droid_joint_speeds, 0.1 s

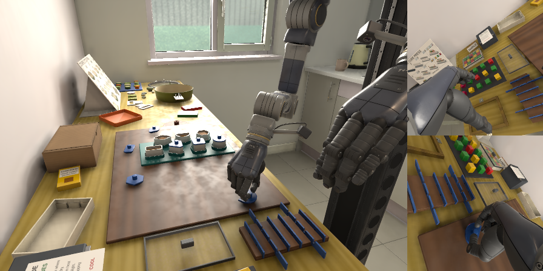R joints -15 12 -25 90 -2 -65 11, 437 55 880, 0 0 -100, 86 50 -1, 6, tips 18 32 107, 18 62 108, 6 44 74, -10 40 66, -22 39 59. L joints 71 48 -61 123 43 -98 21, 432 287 1098, 0 0 -100, -100 0 0, 96, tips 15 12 123, 21 -106 124, 4 -106 125, -13 -107 122, -28 -104 102. Torso joints 687. Base. Camera 745 477 1278, -36 -84 -41, -92 40 -1

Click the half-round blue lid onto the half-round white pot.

[-0.01, 0.01, 0.00, -0.03, 0.00, 0.03, 0.01, 0.97, 0.000, 0.000, 0.000, -0.005, -0.015, 0.000, 0.000, 0.000, 0.000, 0.000, 0.000, 0.000, 0.000, 0.000, 0.000, 0.00, 0.00, 0.00, 0.00, 0.00, 0.00, 0.00, 0.00, 0.000, 0.000, 0.000, 0.000, 0.000, 0.000, 0.000, 0.000, 0.000, 0.000, 0.000, 0.000, 0.000, 0.000, 0.000, 0.000, 0.000, 0.000, 0.00]
